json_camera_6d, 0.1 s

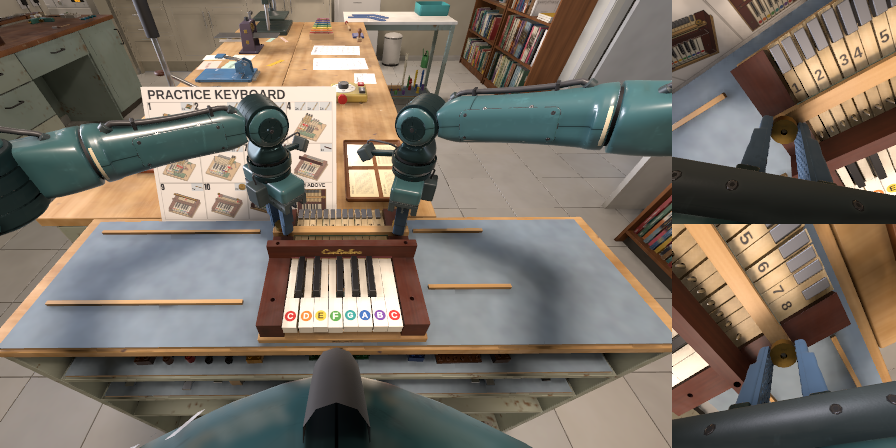R 126 -2 560, 1 71 71, 31 -67 67, 25. L -106 -1 559, 0 71 71, 73 49 -48, 25. Base. Head 0 45. Camera 487, 0 -71 -70
{"right": {"position": [0.126, -0.002, 0.560], "rotation": [-0.950, -0.214, 0.228, 0.313, -0.673, 0.670], "gripper": 0.025}, "left": {"position": [-0.106, -0.001, 0.559], "rotation": [0.685, -0.515, 0.515, 0.728, 0.486, -0.483], "gripper": 0.025}, "base": [0.000, 0.000, 0.000], "head": [0.001, 0.780]}

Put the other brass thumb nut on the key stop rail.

{"right": {"position": [0.126, -0.001, 0.561], "rotation": [-0.960, -0.191, 0.204, 0.279, -0.680, 0.678], "gripper": 0.040}, "left": {"position": [-0.105, 0.001, 0.558], "rotation": [0.653, -0.536, 0.536, 0.757, 0.463, -0.460], "gripper": 0.040}, "base": [0.000, 0.000, 0.000], "head": [0.002, 0.780]}
